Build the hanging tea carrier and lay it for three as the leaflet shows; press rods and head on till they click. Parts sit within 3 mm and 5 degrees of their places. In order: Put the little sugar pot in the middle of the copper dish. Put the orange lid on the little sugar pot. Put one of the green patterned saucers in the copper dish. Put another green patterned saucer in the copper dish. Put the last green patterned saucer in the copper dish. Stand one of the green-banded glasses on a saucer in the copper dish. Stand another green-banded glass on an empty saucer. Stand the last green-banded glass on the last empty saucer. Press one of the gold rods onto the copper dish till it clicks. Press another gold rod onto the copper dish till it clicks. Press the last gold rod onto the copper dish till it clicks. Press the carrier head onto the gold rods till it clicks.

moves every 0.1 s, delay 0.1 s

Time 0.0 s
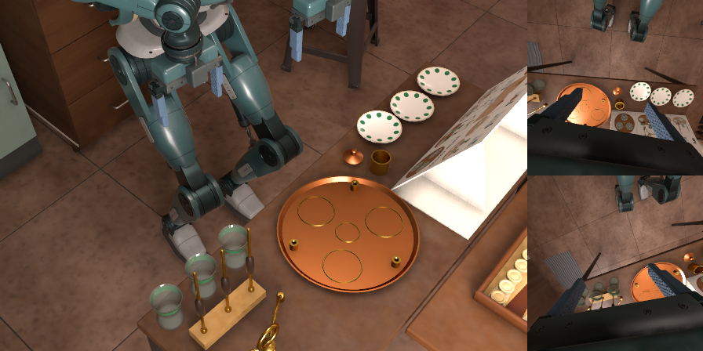C549 R462709473500600500576500565110e390638489 L522706514500600499576501565110e564669574

hold
B504499500
B514496500
B527491500
B539487500
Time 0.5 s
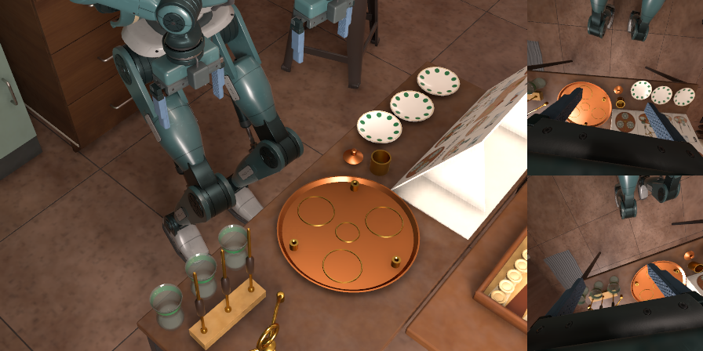C549 R464709470500600500576500565110e391638487 L524705511500600499576501565110e565669572

B549484500
B556482501
B558481501
B557482500
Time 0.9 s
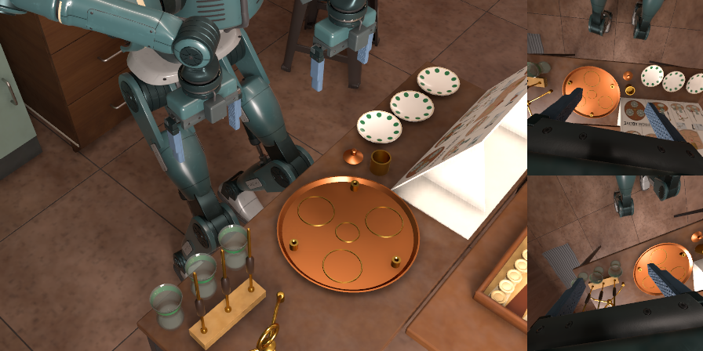C549 R473709448500600500576500565110e399638467 L533706489500600499576501565110e573669553

B553483500
B545486500
B534489500
B521493500
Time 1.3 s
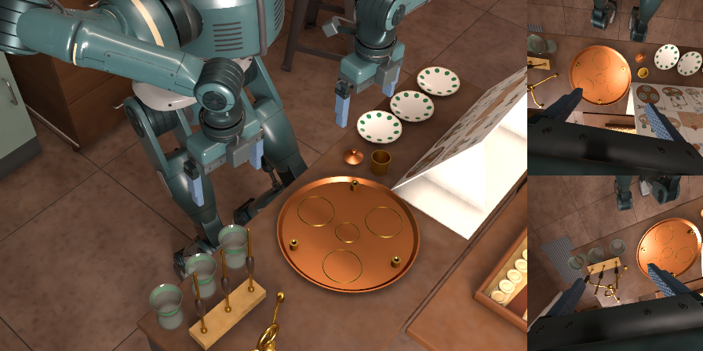C549 R482710425499600500576500565110e410638441 L542706466500600499576501565110e584669527

B508497501
hold
hold
hold
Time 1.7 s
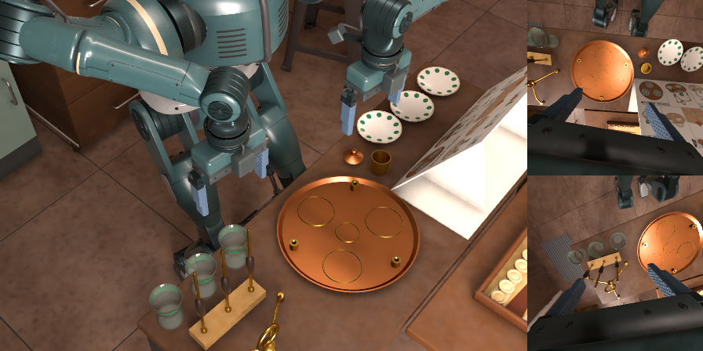C549 R483709424500600500576500566110e411638439 L543705465500600499576501565110e585669525

hold
hold
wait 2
R499500499500501500500
R496498498500502500500
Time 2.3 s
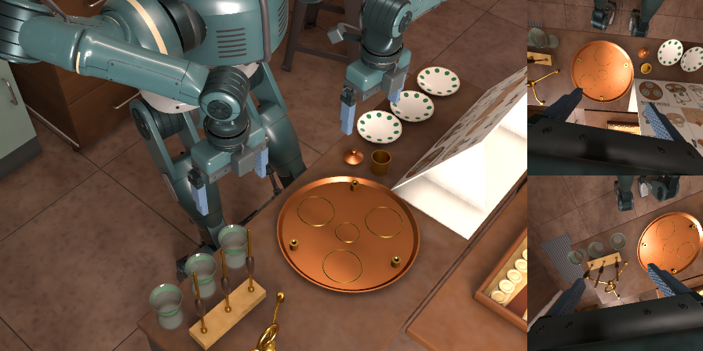C549 R483709423500600500576500565110e411638439 L543706465500600499576501565110e585669525

R494497496499503499500
R492497494499504499500
R489496493499506499500e489500506
R487495492499507498500e486500508
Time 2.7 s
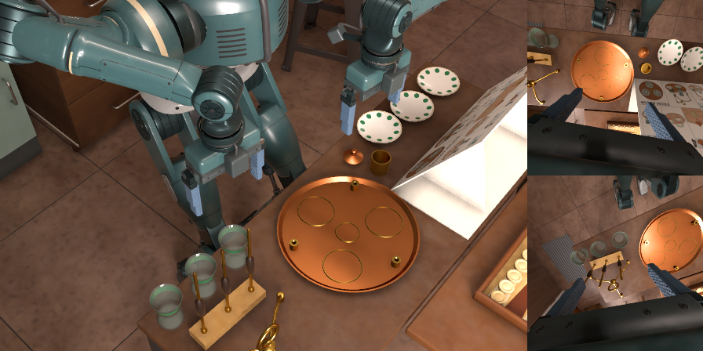C549 R481708422500600499578500562110e408639440 L543706465500600499576501565110e585669525

R485494492500508498500e484502508
R482494491500509498500e482504507
R481495491500510497500e480505508
R479496491500511496500e478507509
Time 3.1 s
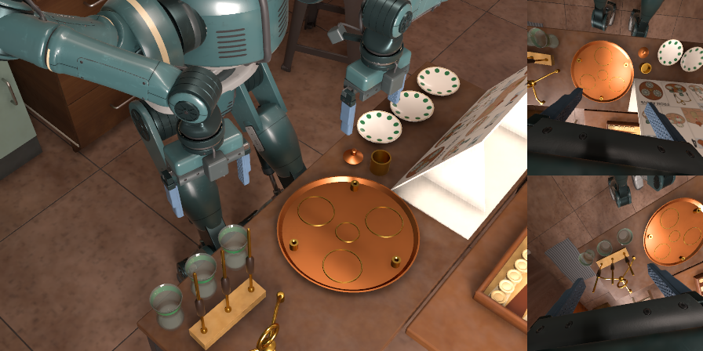C549 R474706418503600498585498552110e402640443 L543706465500600499576501565110e585669525

R478496492500511496500e477510510
R478497493501511496500e477512509
R479499494502511496500e478513509
R480501495503512495500e478515509
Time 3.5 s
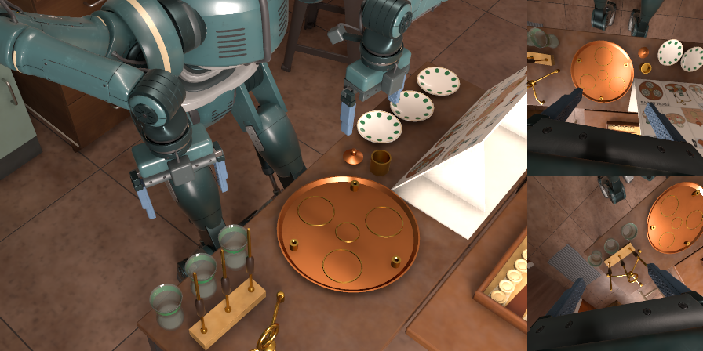C549 R464704414511599498593491535110e389646448 L543706465500600499576501565110e585669525

R480503497504512494500
R482505499504511494500
R486507500505510494500
R489508502506509494500e483526503
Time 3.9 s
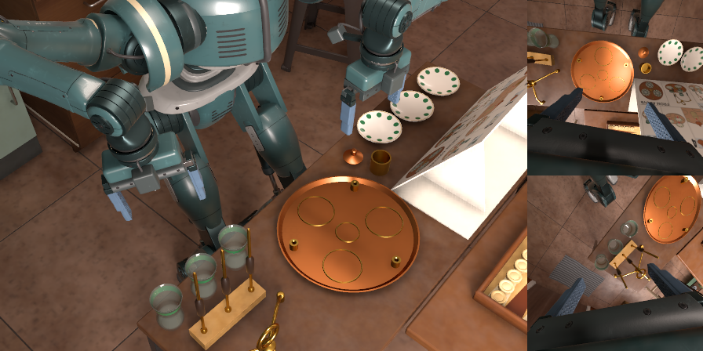C549 R456705413520598501596480518110e380655452 L543706465500600499576501565110e585669525

R493510503506508493500e485530500
R497511504506507493500e487532498
R501511506507505494500e491530496
R505512507507503495500e495530493
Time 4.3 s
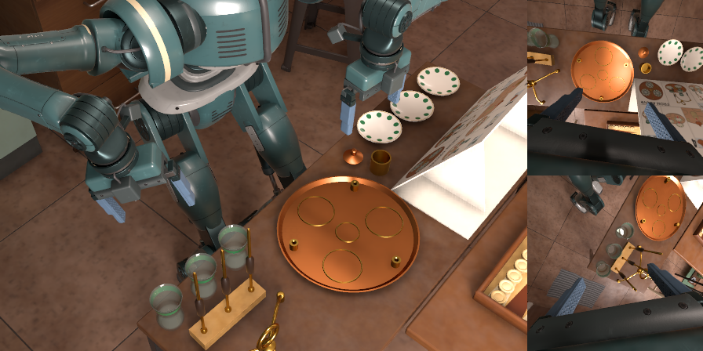C549 R453709414529595507595470506110e374665452 L543705465500600499576501565110e585669525

R509512508507502495500e498530491
R514510509507501495500e501529489
R517508511507500496500e506525486
R519507511506498498500e509522484
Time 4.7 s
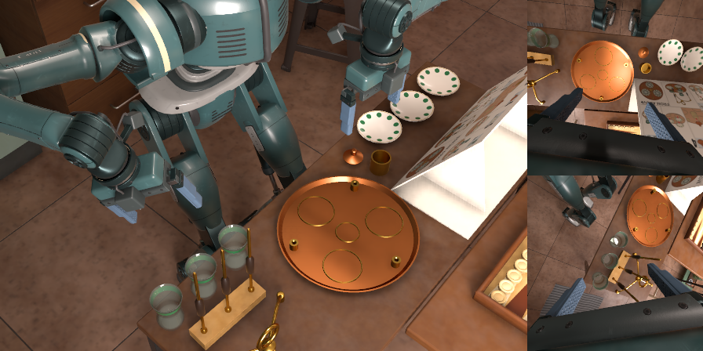C549 R458714418538591517592461498110e374680446 L543706465500600499576501565110e585669525

R520506511505497499500e512519482
R521505512504496499500
R521502513503495500500
R521501513502495502500e518508482 Le499500500
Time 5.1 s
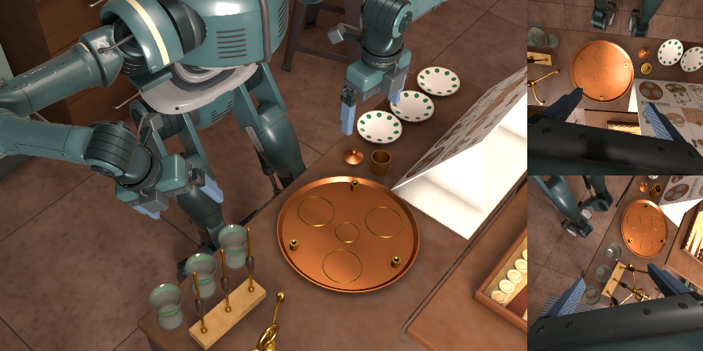C549 R465717423539589524592460499110e378686441 L543706465500600499576501565110e585669525

R520499512501495503500e519502481
R521498513499494504500e521497481 Le500499500
R519498512498494504500e521494483 Le500500501
R515497510497495505500e520493486
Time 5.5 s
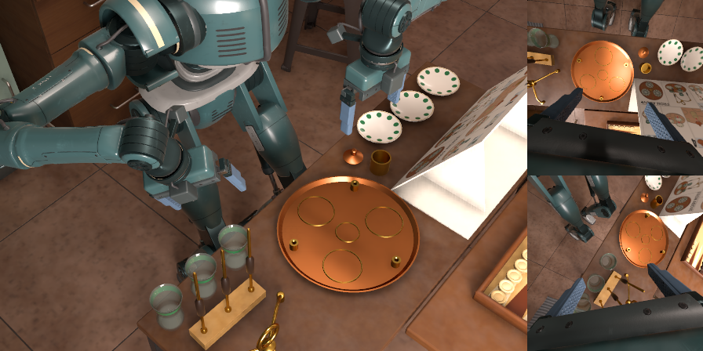C549 R474717428533590528593464506110e387688433 L543706465500600499576501565110e585669525

R512496509496496506500e518490488
R510496507495496506500e519487489
R508496506495497506500e518485491
R507496505494498506500e516483493
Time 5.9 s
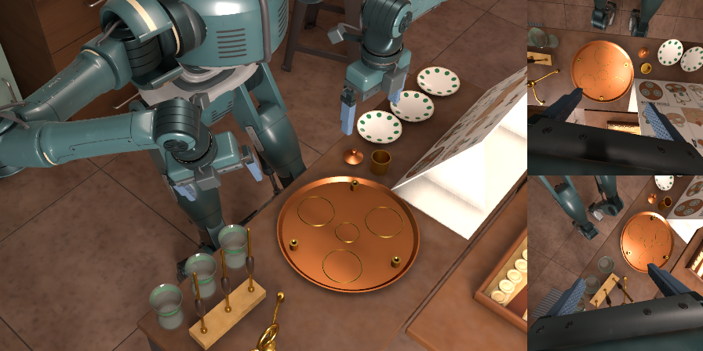C549 R480715432524594525595472514110e395684427 L543705465500600499576501565110e585669525

R505496503493498506500e515481495
R503495501493499507500e512479497
R502495500494500506500e511481498
R501495500494500506500e509483499
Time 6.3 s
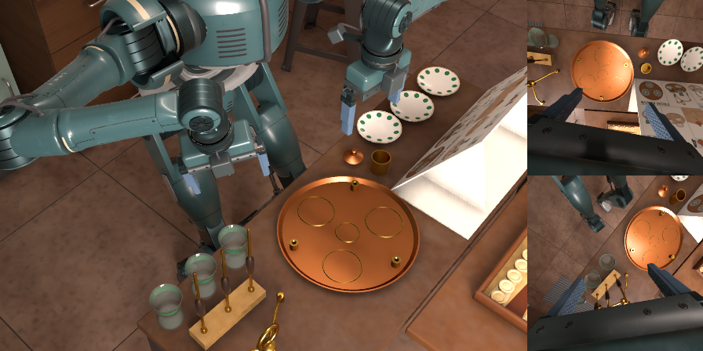C549 R482713433514598517597483519110e401676425 L543706465500600499576501565110e585669525

R499496499494500505500e508483501
R499496499494501505500e506485501
R499496498495501504500e506487501
R499497498495501504500e505489501
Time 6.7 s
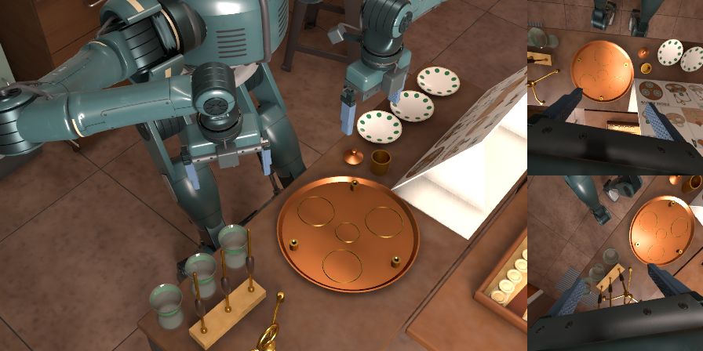C549 R482711433505600507598494519110e406667425 L543705465500600499576501565110e585669525

R498497498496501503500
R498497499497500502500e502490503
R499497499498500502500e502492502
R500498499498501501500e502496501
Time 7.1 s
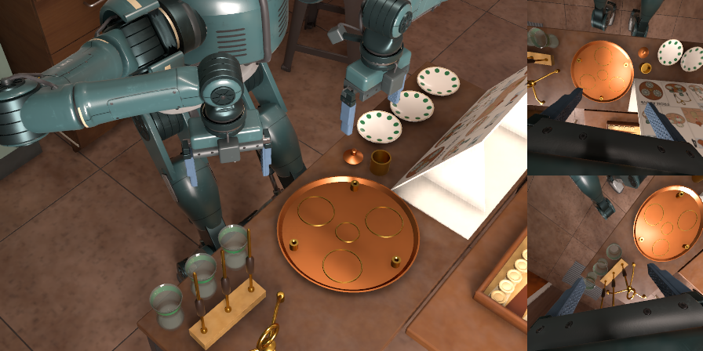C549 R481710432501600502598499519110e407664425 L543706465500600499576501565110e585669525

R500500499
hold
hold
hold
L503505506500502500460e504497507
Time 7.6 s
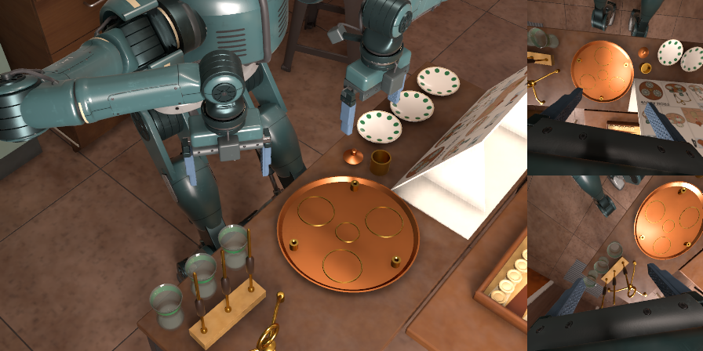C549 R481710432500600500598500518110e407663426 L543706465500600499576501565110e585669525

L507511513500503500460e508496514
L510523518500505500460e514506520
L511535521500507500467e516516521
L512542522501508500500e516522521
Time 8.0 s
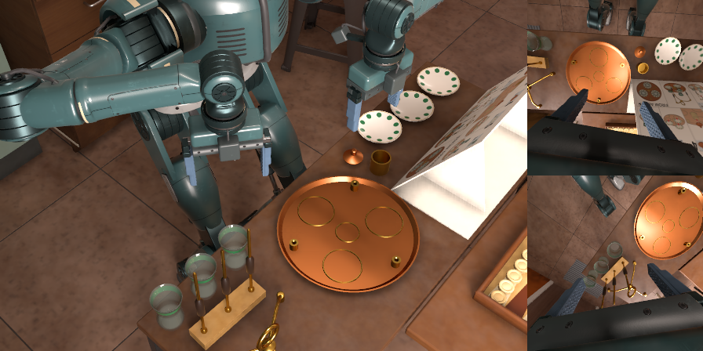C549 R481710432500600500598500518110e407663426 L546711469500600499579501561088e588669530

L512544521501508500500e515524521
L511546521500509500500e513524521
L511546521500509500500
L511545521500508500500
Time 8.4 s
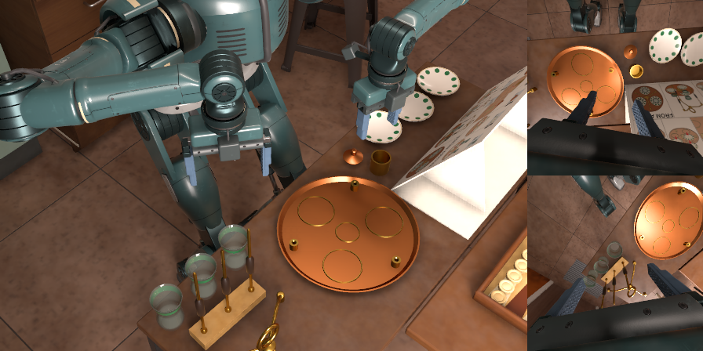C549 R481710432500600500598500518110e407663426 L551730479500600499586500551064e595679540

L511545520500508500500e508528521
L511543520501508500500
L511540520501508500500
L509532517500505500500
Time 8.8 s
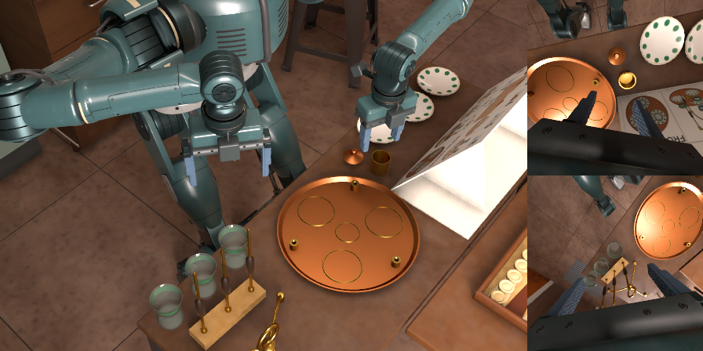C549 R481710432500600500598500518110e407663426 L556752488500600500592500538064e599692551

L507524514500502500500
L505515509500501500500
L503508504
L501503502
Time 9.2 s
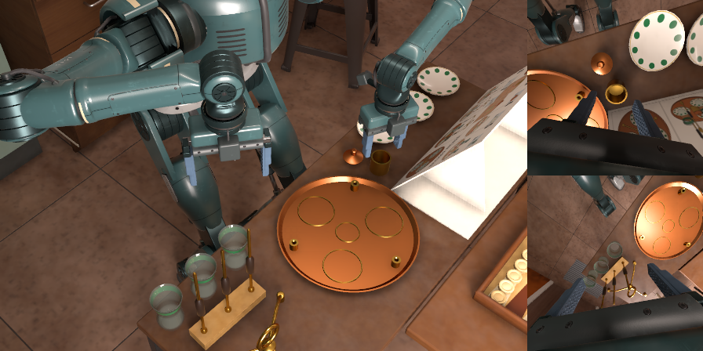C549 R481710432500600500598500518110e407663426 L559761493500600500594500535064e599696556

hold
hold
hold
hold
L500508499500500500492
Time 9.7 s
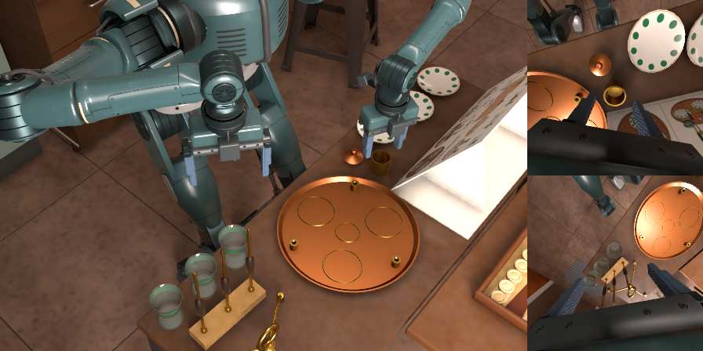C549 R481710432500600500598500518110e407663426 L559761494500600500594500535064e599696556

L501516499
L501521499
L500522500
L499518501
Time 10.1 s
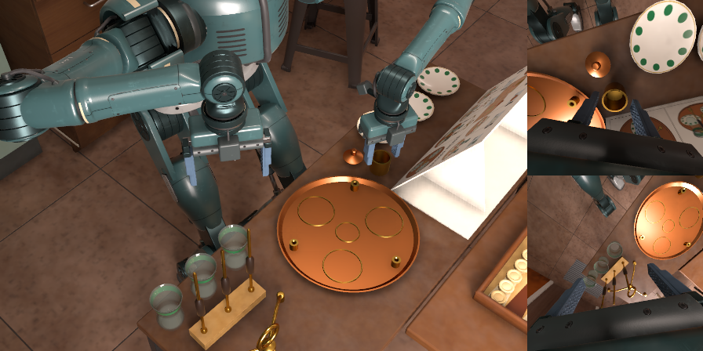C549 R481710432500600500598500518110e407663426 L559768493500600500594500535056e599699556

L500511500
L500505500
L500502500
hold
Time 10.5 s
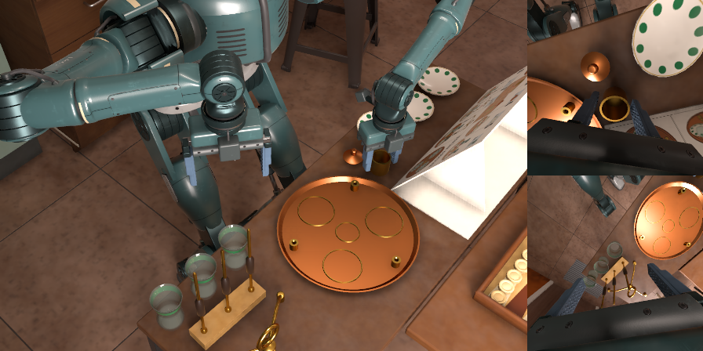C549 R481710432500600500598500518110e407663426 L559773494500600500594500535056e598701555

L500500500500500500483
hold
hold
hold
hold
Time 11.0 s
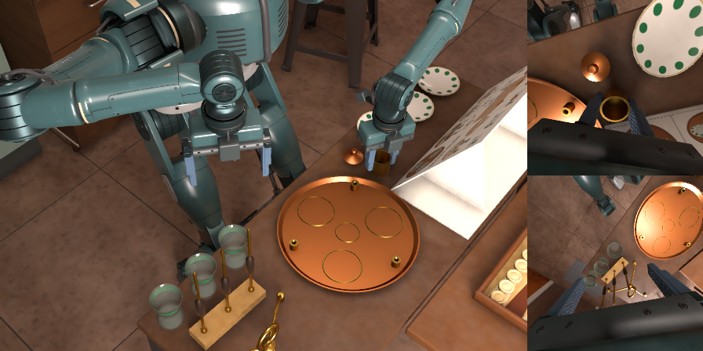C549 R481710432500600500598500518110e407663426 L559773494500600500594500535043e598701556

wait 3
L500492499
L498485496
L494482487
L489482477
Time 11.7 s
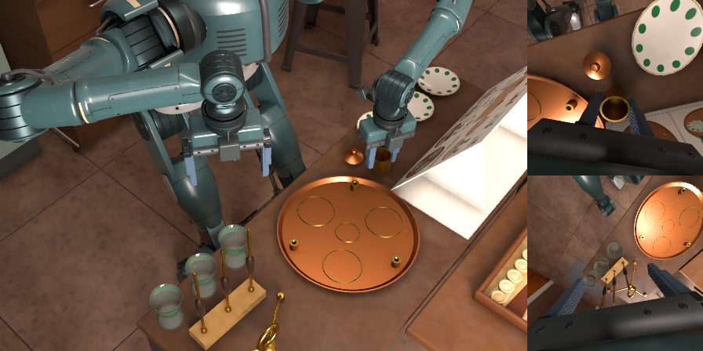C549 R481710432500600500598500518110e407663426 L559770493500600500594500535043e599700555

L484483465
L480486457
L477491453
L477494452
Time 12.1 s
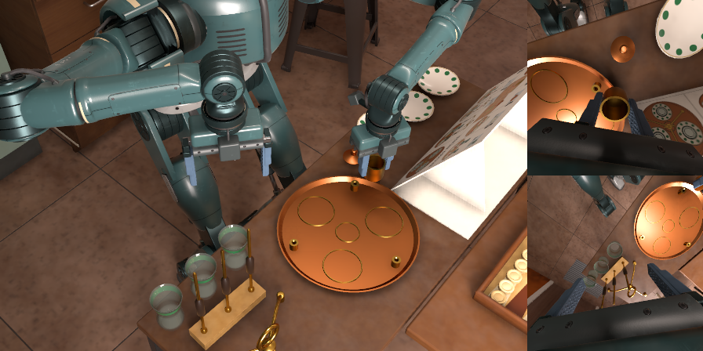C549 R481710432500600500598500518110e407663426 L552763479500600501594500535043e595698540

L477499453
L479503455
L482506463
L487507472
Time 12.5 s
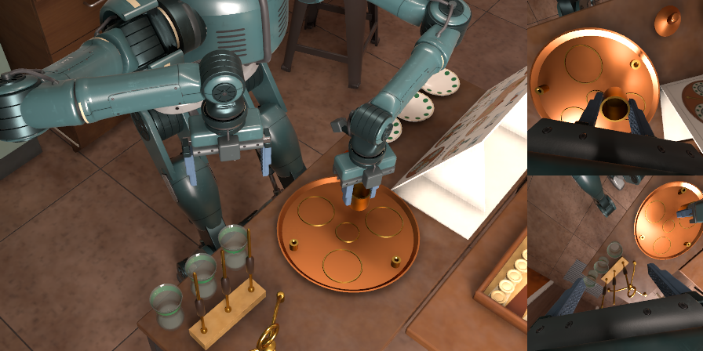C549 R481710432500600500598500518110e407663426 L542762457500600501594500535043e581700518

L492506483
L496504491
L498502496
hold
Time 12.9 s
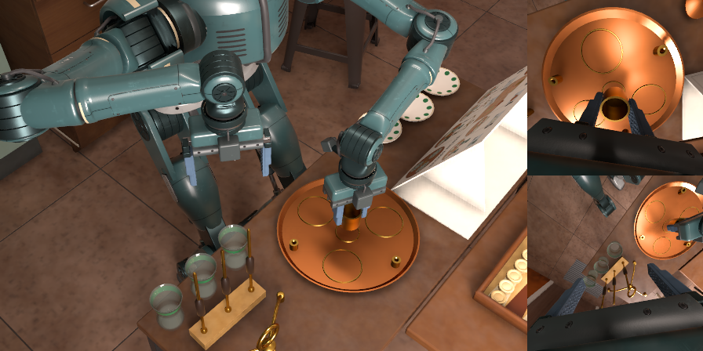C549 R481710432500600500598500518110e407663426 L538764450500600500594500535043e578701514

hold
hold
hold
L501508499
L501516498
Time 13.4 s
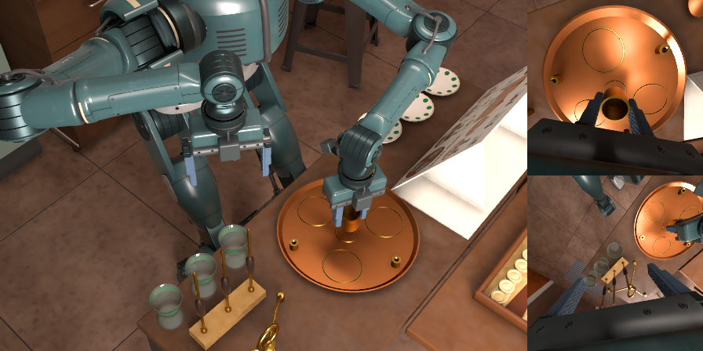C549 R481710432500600500598500518110e407663426 L538766450500600500594500535043e577702513

L500518499
L500515500500500500513
L500509500
hold
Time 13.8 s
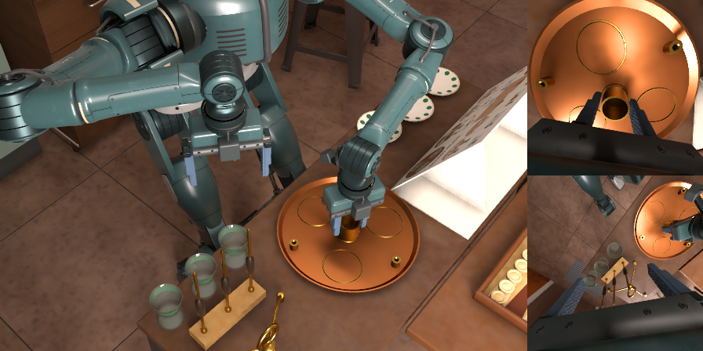C549 R481710432500600500598500518110e407663426 L538772450500600500594500535053e576704513

hold
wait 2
L500489500
L500479501
L500476502
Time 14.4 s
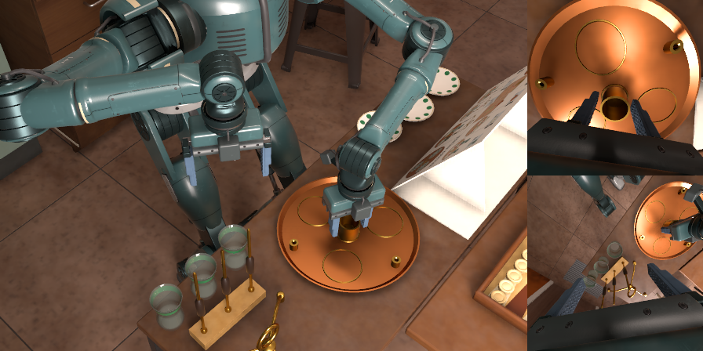C549 R481710432500600500598500518110e407663426 L539769449500600500594500535056e577702513

L501480506500500500476
L503485519
L504490533
L506494545
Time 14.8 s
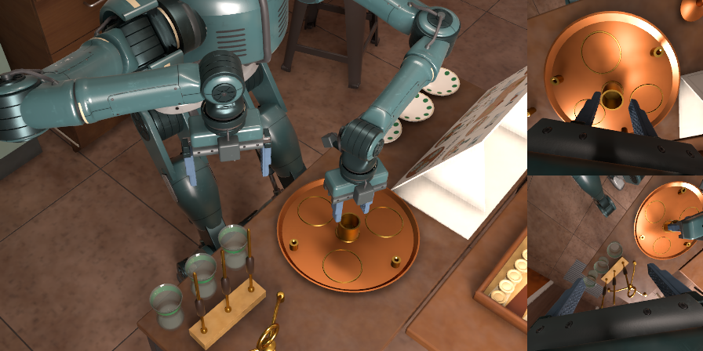C549 R481710432500600500598500518110e407663426 L539762453500600500594500535046e580699516

L507496551
L507499554e523494537
L507501554
L507504553
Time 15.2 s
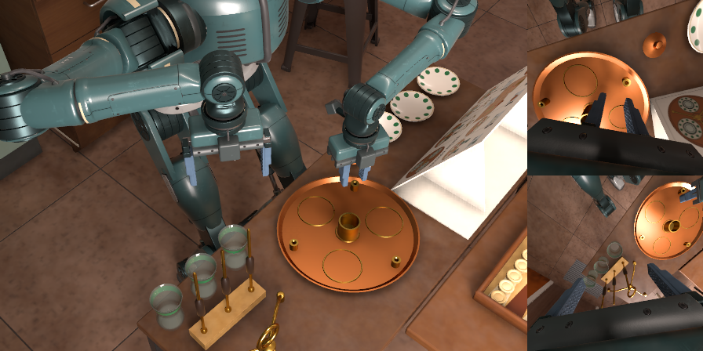C549 R481710432500600500598500518110e407663426 L542760474500600499594500535032e591697531

L506506550
L505508542
L503508532
L502506520
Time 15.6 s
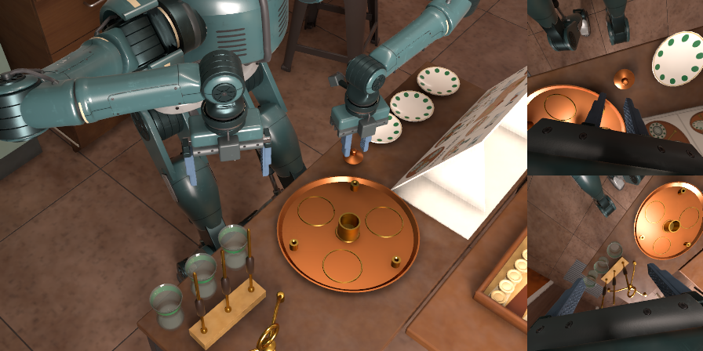C549 R481710432500600500598500518110e407663426 L544762495500600499594500535032e597698548

L502503510
L501502504
hold
hold
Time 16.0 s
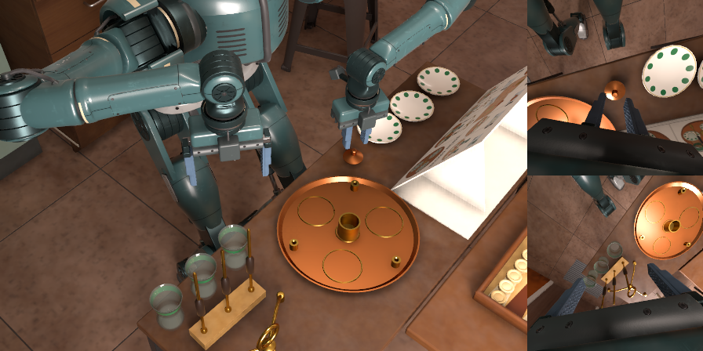C549 R481710432500600500598500518110e407663426 L545764501500600500594500535032e598698553

hold
hold
L500509500500500500493
L500518500
L500519500
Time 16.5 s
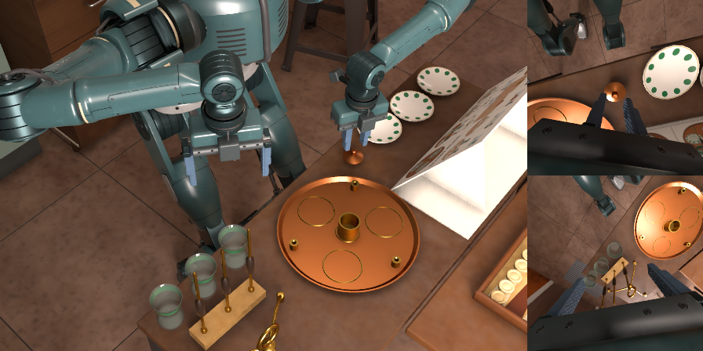C549 R481710432500600500598500518110e407663426 L545768501500600500594500535025e598700553

L500514500
L500507500
hold
hold
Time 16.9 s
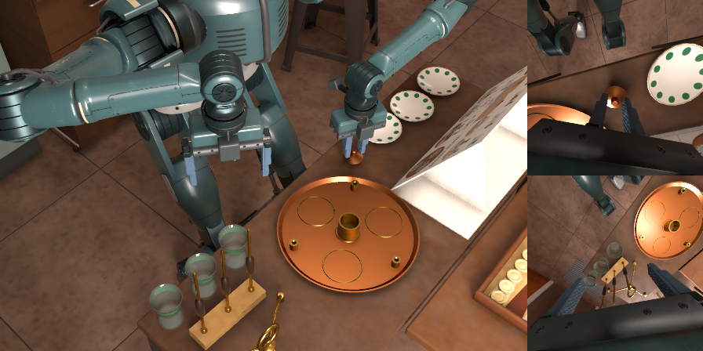C549 R481710432500600500598500518110e407663426 L545771501500600500594500535025e598702553

L500500500500500500484
hold
hold
hold
hold
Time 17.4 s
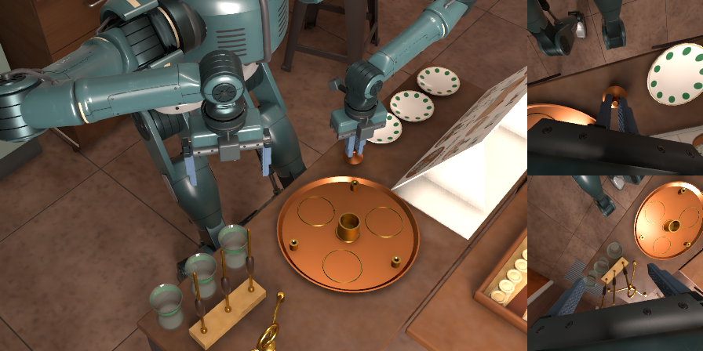C549 R481710432500600500598500518110e407663426 L545771501500600500594500535012e598702553

hold
L500493499500499500497
L499485496500499500497
L498481484500497499497
L497481471500493500497
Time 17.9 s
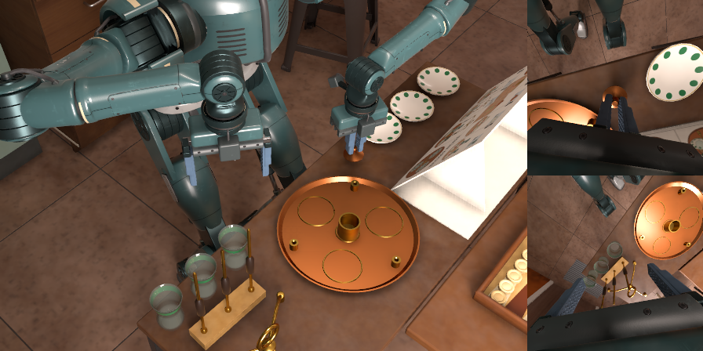C549 R481710432500600500598500518110e407663426 L545767500500600500593500536012e598701552

L495482458500491500497
L494483451500490500497
L493485447500489500497
L494487445500488500497
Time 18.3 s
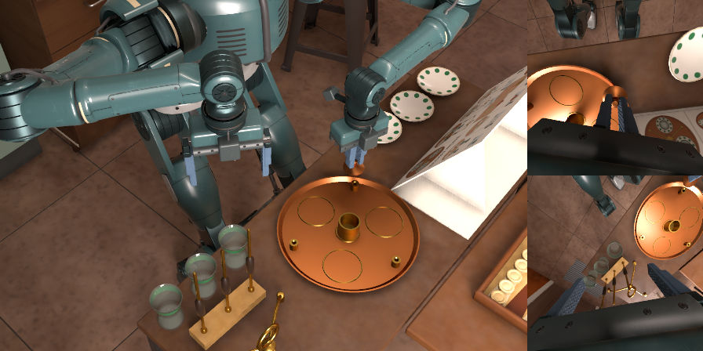C549 R481710432500600500598500518110e407663426 L542759478500600500586500551012e592698534

L493490446500489500497
L494493449499490500497
L495496456499492500497
L496498465499494499497
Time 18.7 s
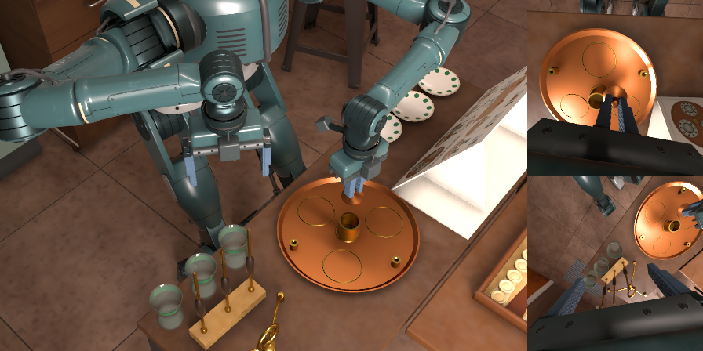C549 R481710432500600500598500518110e407663426 L540756458500600501578500562012e584697521

L497499477499497499497
L499499487499500500497
hold
L500500499500500500500
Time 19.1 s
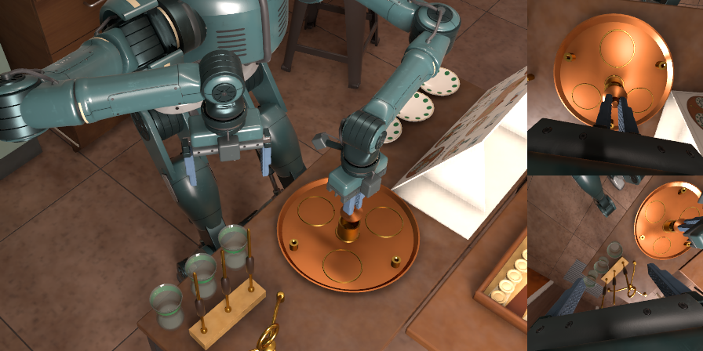C549 R481710432500600500598500518110e407663426 L539755449500600500576500565012e578697514

hold
hold
hold
L500508500
L500516500
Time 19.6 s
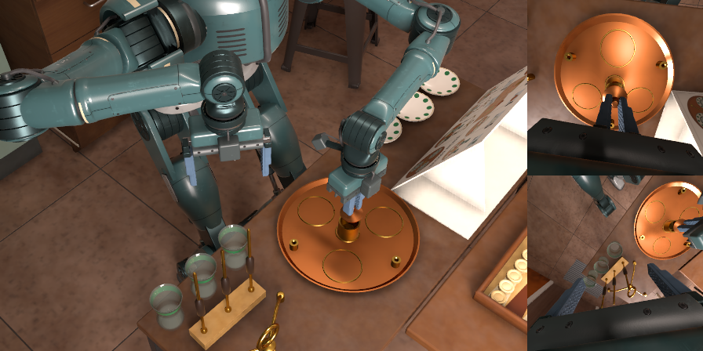C549 R481710432500600500598500518110e407663426 L539755449500600500576500565012e578697513

L499518500500500500497
L499514500500500500514
L500507500
L500502500
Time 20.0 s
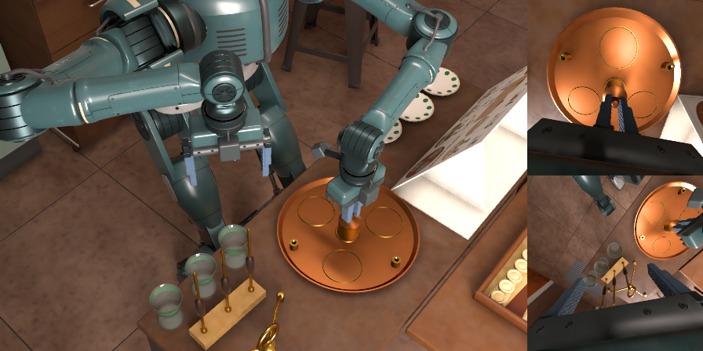C549 R481710432500600500598500518110e407663426 L538762449500600500576500565014e577700513

hold
hold
hold
L500490500
L501482501500499500540
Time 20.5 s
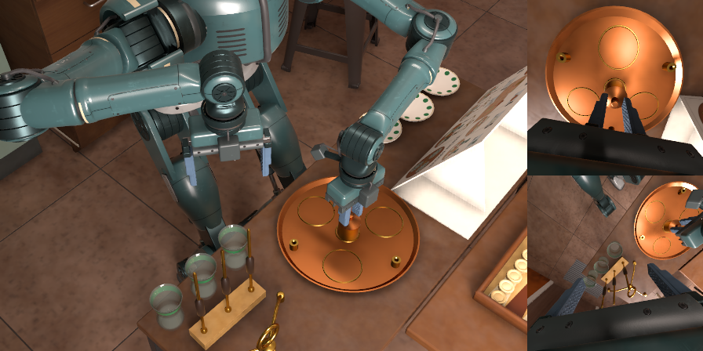C549 R481710432500600500598500518110e407663426 L538762449500600500576500565026e577700513

L503484507500497500540
L505491516500493500540
L509495528500488500540
L512496538500484500540
